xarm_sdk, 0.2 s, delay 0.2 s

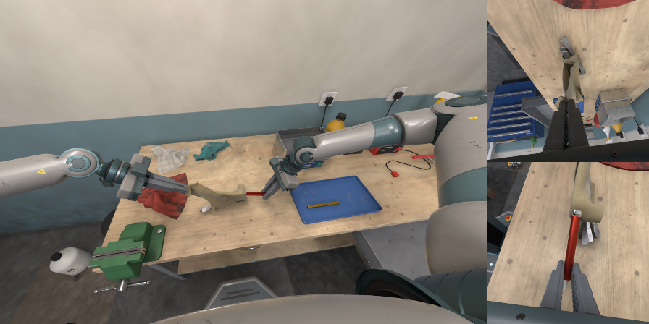R 467 -150 982, -2 41 -91, 100 6 0, 14. L 455 148 1110, 1 -77 -64, 100 1 0, 3. Base. Head -8 48. Camera 134 -10 1576, 66 -9 -75, -14 -99 0
right.set_servo_cartesian([467.3, -150.3, 981.5, -180.0, -24.1, 93.4])
right.set_gripper_position(90)
left.set_servo_cartesian([455.2, 148.5, 1109.9, 179.9, 50.2, 90.5])
left.set_gripper_position(17)
base.move(0.0, 0.0, 0.0)
head.move(-8.0, 48.1)

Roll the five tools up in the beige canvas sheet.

right.set_servo_cartesian([467.0, -150.5, 981.8, -180.0, -24.2, 93.5])
right.set_gripper_position(25)
left.set_servo_cartesian([454.1, 157.1, 1114.7, 179.9, 50.2, 90.5])
left.set_gripper_position(7)
base.move(-0.1, 0.0, 0.0)
